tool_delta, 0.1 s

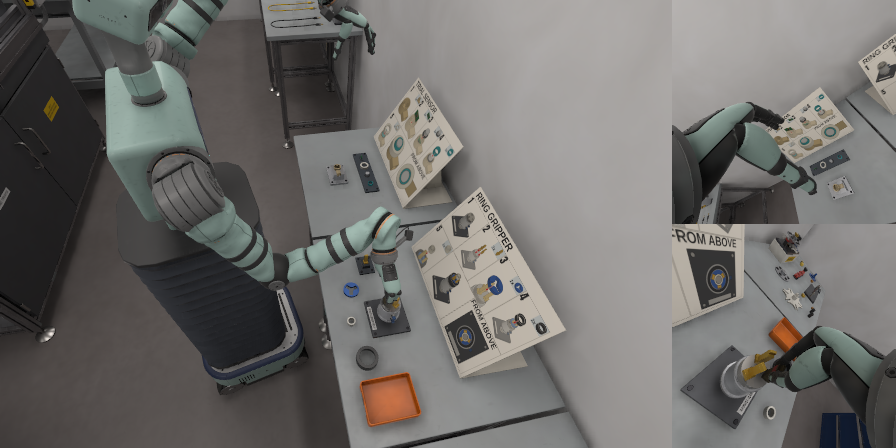R 154 824 423, 0 100 0, 19 0 -98, 1, tips 13 29 104, 13 47 106, 5 37 58. L 53 415 878, 0 100 0, -92 0 -39, 81, tips 13 10 103, 18 -89 104, 3 -90 105. Base. Camera 960, 2 78 63, 100 -2 0

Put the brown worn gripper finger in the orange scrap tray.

R499504486501502498499t501504499i500495499m500500500 L500500500500500500500 B500500500
